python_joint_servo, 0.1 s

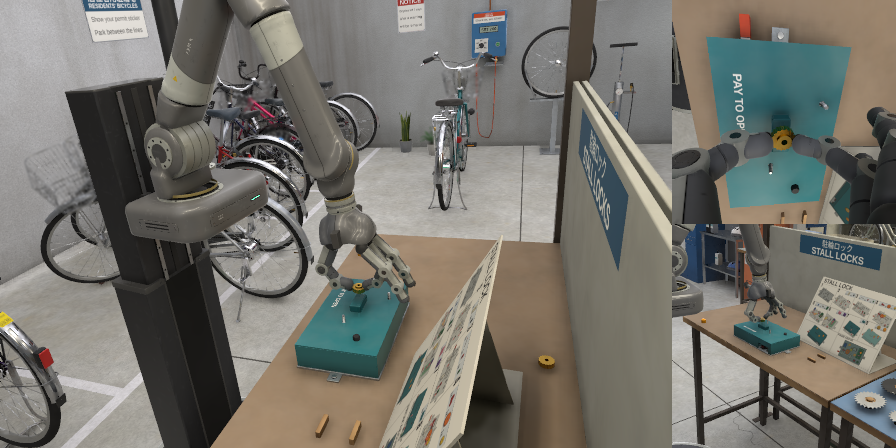R joints -1 24 1 135 -3 16 -11, 460 17 92, 11 2 -99, 98 14 11, 19, tips 0 -23 157, 30 100 174, 0 19 160, -30 100 174. Torso joints 851. Base. Camera 874 -759 599, -47 80 -38, 88 47 -10
arm.servo_j([-0.014, 0.427, 0.021, 2.362, -0.047, 0.276, -0.198])
arm.gripper.move(0.019)
arm.move_thumb(0.000, -0.023, 0.157)
arm.move_index(0.030, 0.100, 0.174)
arm.move_middle(0.000, 0.019, 0.160)
arm.move_ring(-0.030, 0.100, 0.174)
torso.move(0.851)
base.move(0.000, 0.000, 0.000)

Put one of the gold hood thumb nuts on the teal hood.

arm.servo_j([-0.006, 0.446, 0.019, 2.362, -0.044, 0.253, -0.198])
arm.gripper.move(0.004)
arm.move_thumb(0.000, -0.021, 0.156)
arm.move_index(0.030, 0.100, 0.173)
arm.move_middle(0.000, 0.014, 0.158)
arm.move_ring(-0.030, 0.100, 0.173)
